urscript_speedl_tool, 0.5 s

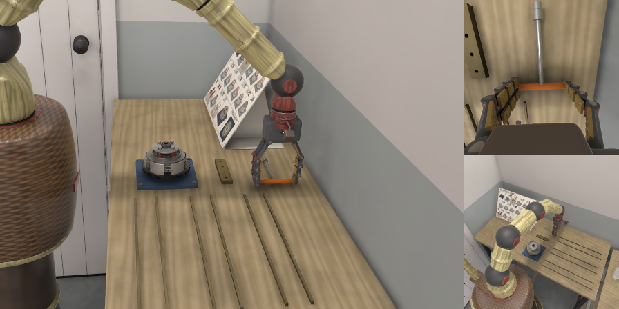R 160 700 1297, 0 100 1, 99 0 17, 93. Base. Camera 1544, 3 44 90, 100 -6 0

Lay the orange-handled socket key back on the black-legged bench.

speedl(in_tool([-0.001, 0.001, 0.012, 0.00, 0.00, 0.00]), a=5)
rq_move(50)
set_base([0.000, 0.000, 0.000])
